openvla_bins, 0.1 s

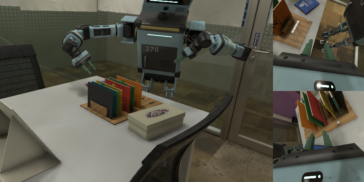R -269 -121 1445, 68 73 -5, -69 62 -37, 28. L 258 -190 1495, -64 50 58, 54 -25 81, 39. Base. Camera 576, 7 -94 -34

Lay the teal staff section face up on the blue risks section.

133 131 113 121 120 137 59 128 128 128 128 128 128 90 128 128 128
